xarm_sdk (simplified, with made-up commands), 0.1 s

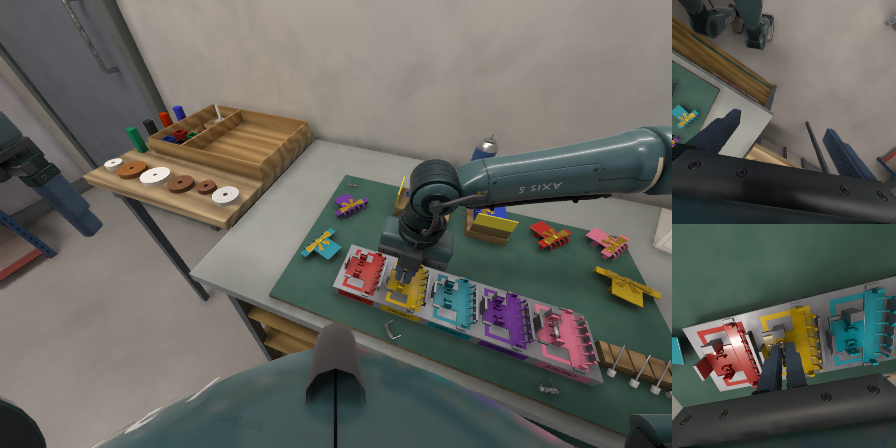R 377 -132 892, -1 0 -100, -38 -93 0, 7. L 309 342 1105, 0 0 -100, 0 100 0, 110. Base. Head 0 46. Camera 110 0 1309, 70 0 -72, 0 -100 0
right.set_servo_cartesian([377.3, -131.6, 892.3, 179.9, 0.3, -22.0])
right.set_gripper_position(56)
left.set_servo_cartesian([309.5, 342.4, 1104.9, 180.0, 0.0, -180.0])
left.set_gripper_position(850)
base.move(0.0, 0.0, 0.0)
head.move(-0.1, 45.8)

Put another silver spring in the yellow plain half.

right.set_servo_cartesian([377.3, -131.5, 892.4, 179.9, 0.3, -22.0])
right.set_gripper_position(172)
base.move(-0.1, -0.1, 0.0)
head.move(0.0, 45.8)
